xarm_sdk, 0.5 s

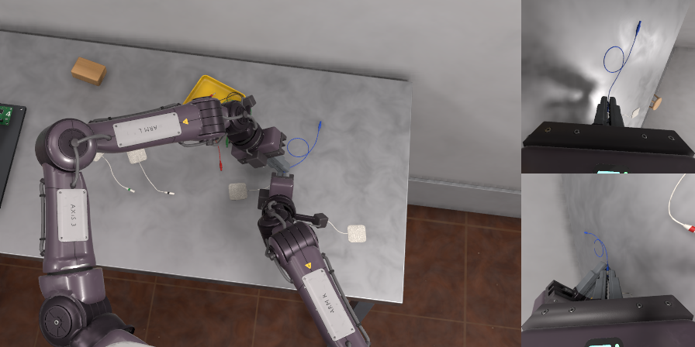R 594 233 52, 59 52 -62, -46 -42 -78, 3. L 622 258 37, 33 -52 -79, 56 -57 61, 3. Camera 62 -177 1634, 29 26 -92, 74 -67 4
right.set_servo_cartesian([594.2, 233.4, 51.9, -128.4, -0.6, -48.2])
right.set_gripper_position(26)
left.set_servo_cartesian([622.2, 258.1, 37.1, 142.3, 5.9, 39.9])
left.set_gripper_position(26)

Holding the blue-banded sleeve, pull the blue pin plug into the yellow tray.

right.set_servo_cartesian([592.6, 234.0, 52.6, -128.5, -0.5, -48.0])
right.set_gripper_position(3)
left.set_servo_cartesian([640.7, 263.3, 24.2, 142.3, 5.6, 40.3])
left.set_gripper_position(2)
